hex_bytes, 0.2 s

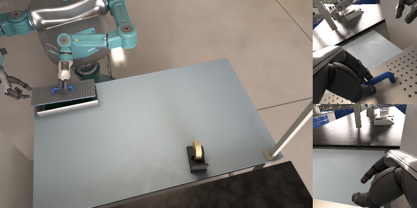R -573 914 704, 70 71 8, 12 0 -99, 14, tips 15 27 125, 15 67 125, 7 44 74. L -458 985 786, -27 94 -19, -27 11 95, 6, tips 15 -34 124, 22 -55 125, 4 -54 126. Base. Camera 1935, -1 82 57, 100 1 0

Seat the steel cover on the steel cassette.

800800800800800800DC28008008008008008008008008007CF7FE8768468097DAFFF800800800800800800800800800800800800
